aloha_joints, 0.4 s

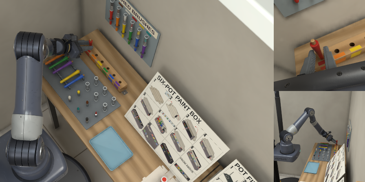R joints -46 59 83 -94 47 135, 582 310 86, 85 -17 -50, -20 -98 0, 22. Torso joints 510. Base. Camera 8 -443 1509, 37 27 -89, 74 -66 11
[-0.808, 1.024, 1.448, -1.644, 0.826, 2.349, 0.20, 0.510, 0.000, 0.000, 0.000]

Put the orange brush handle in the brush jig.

[-0.827, 0.921, 1.459, -1.274, 0.716, 2.005, 0.20, 0.510, 0.000, 0.000, 0.000]
